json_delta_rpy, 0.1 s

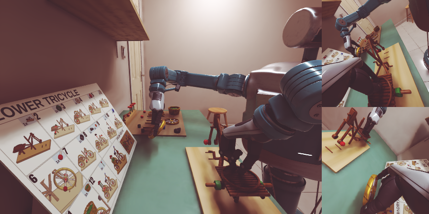R 537 -387 895, 3 -10 -99, 77 63 -4, 58, tips 15 -1 125, 15 98 126, 6 45 63. L 579 -76 892, 0 0 -100, 29 96 0, 0, tips 15 -37 124, 16 -55 126, 6 -44 74. Base. Camera 923 10 1121, -69 -67 -25, -69 72 -1

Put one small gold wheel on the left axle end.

{"right": {"position": {"x": 11.6, "y": 21.3, "z": -1.2}, "rotation": {"roll": 2.8, "pitch": 2.0, "yaw": 0.2}, "grip": 0.44}}
